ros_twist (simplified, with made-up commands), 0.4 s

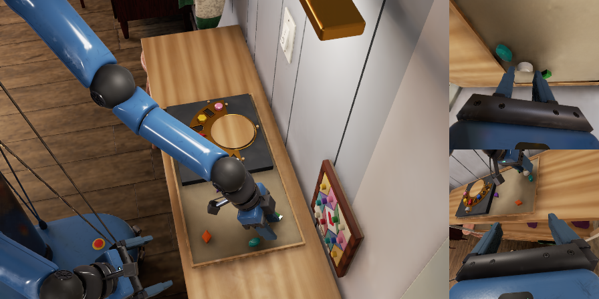R 497 -161 989, 49 66 -58, 64 -72 -28, 94. L 718 27 912, 47 3 -88, -6 100 0, 38. Base. Camera 752 -556 1981, -15 58 -80, 97 25 0

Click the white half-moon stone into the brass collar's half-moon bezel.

right_twist: {linear: {x: 0.000, y: 0.000, z: 0.000}, angular: {x: 0.00, y: 0.00, z: 0.00}}
right_gripper: {position: 0.094}
left_twist: {linear: {x: 0.000, y: 0.000, z: -0.001}, angular: {x: 0.00, y: 0.00, z: 0.00}}
left_gripper: {position: 0.002}
cmd_vel: {linear: {x: 0.000, y: 0.000}, angular: {z: 0.000}}
